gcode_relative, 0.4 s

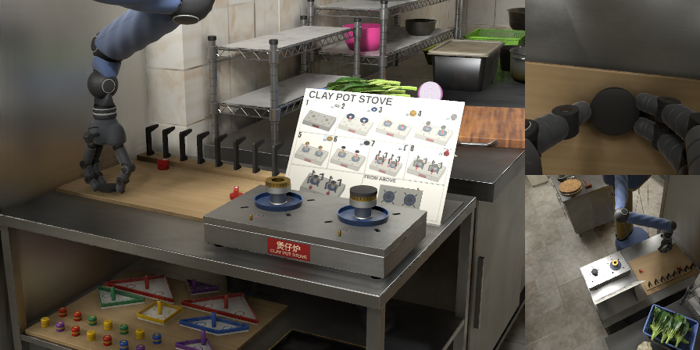R 684 -425 814, 0 1 -100, 46 89 0, 49, tips 0 -35 176, 15 35 178, -15 36 178. Base. Camera -1323 -909 1450, 96 4 -29, 4 -100 -2

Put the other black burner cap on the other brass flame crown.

G91 G1 X-5.0 Y-7.6 Z4.9 A0.0 B0.0 C0.0 S33.7
M100 (index) 0.0 -1.0 -0.4
M100 (middle) 0.0 -1.4 -1.1
